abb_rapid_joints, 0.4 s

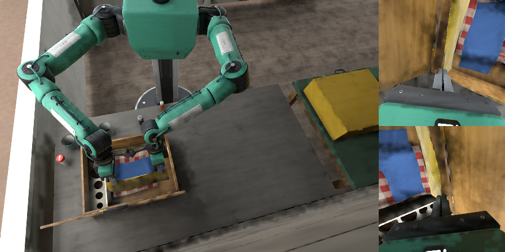R joints 92 38 -96 84 75 -63 -50, 770 -213 192, 45 9 -89, 87 16 46, 2. L joints 101 6 -110 74 77 -70 -6, 735 -28 190, 45 9 -89, -87 -17 -46, 2. Torso joints 641. Base. Camera 990 28 1092, -45 8 -89, 7 100 6
T_ROB_R: MoveAbsJ [92.0,37.8,-96.3,83.5,74.8,-63.0,-50.3], vmax, fine, tool0;
T_ROB_R: g_MoveTo 2.0;
T_ROB_L: MoveAbsJ [100.7,5.7,-110.2,74.4,77.3,-69.9,-5.6], vmax, fine, tool0;
T_ROB_L: g_MoveTo 2.0;
Set_torso [641.3];
Set_base [0.0,0.0,0.0];

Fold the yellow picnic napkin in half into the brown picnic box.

T_ROB_R: MoveAbsJ [91.4,39.6,-96.6,86.6,75.0,-64.0,-49.1], vmax, fine, tool0;
T_ROB_R: g_MoveTo 3.0;
T_ROB_L: MoveAbsJ [100.7,5.7,-111.0,77.1,78.6,-70.0,-3.4], vmax, fine, tool0;
T_ROB_L: g_MoveTo 3.0;
Set_base [0.0,-0.1,0.0];
